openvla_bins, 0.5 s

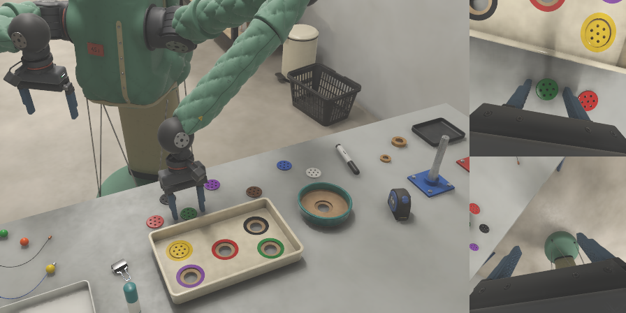R -465 -116 1179, 0 79 61, -98 -12 16, 110. L -119 139 1192, 11 91 40, -92 25 -32, 62. Camera 852, -1 -79 -61

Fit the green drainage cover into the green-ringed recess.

128 128 128 128 128 128 255 128 121 121 128 128 128 91
